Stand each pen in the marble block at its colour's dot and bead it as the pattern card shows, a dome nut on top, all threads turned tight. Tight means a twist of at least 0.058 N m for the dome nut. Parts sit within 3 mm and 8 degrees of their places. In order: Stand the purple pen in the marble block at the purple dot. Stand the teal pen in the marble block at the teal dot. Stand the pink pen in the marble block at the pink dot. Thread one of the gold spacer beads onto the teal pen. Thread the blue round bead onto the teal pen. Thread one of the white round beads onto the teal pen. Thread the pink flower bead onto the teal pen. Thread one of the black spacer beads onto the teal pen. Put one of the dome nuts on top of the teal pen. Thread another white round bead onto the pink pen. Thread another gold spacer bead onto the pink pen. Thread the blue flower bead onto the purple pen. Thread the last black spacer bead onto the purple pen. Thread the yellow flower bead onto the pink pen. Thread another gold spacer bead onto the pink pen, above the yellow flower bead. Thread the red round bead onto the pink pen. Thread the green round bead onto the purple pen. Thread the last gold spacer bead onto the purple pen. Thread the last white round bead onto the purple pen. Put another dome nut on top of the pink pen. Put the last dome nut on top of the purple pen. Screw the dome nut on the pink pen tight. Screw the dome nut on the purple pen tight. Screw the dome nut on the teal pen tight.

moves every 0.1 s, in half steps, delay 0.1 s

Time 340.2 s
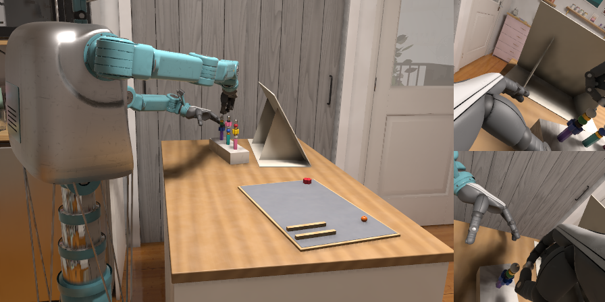C516 R500577667483598506535500594003t518533606i518558608m506545563e482525572 L487591690548537420418488445096t515512623i521394624m504394625e398559662

R484506509
R494506502
R500506500
R501506499
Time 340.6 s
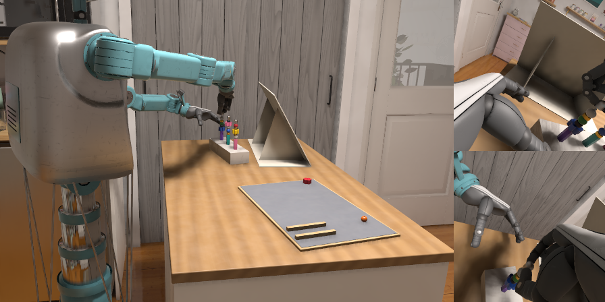C516 R498578669483598506535500594003t518534606i518558608m506545563e481526573 L487591690548537420418488445096t515512623i521394624m504394625e398559662

R500506500
R500506500
hold
R500502500
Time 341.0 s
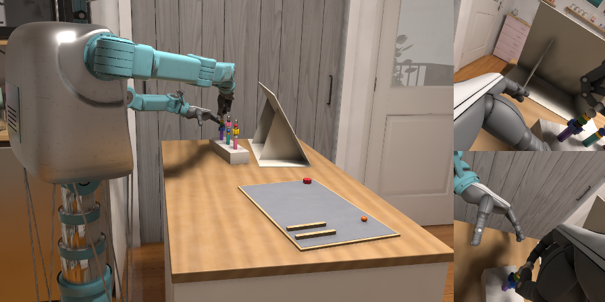C516 R498580669483598506535500594003t518533606i518558608m506545563e481526573 L487591690548537420418488445096t515512623i521394624m504394625e398559662

hold
hold
R500494500
R500488500
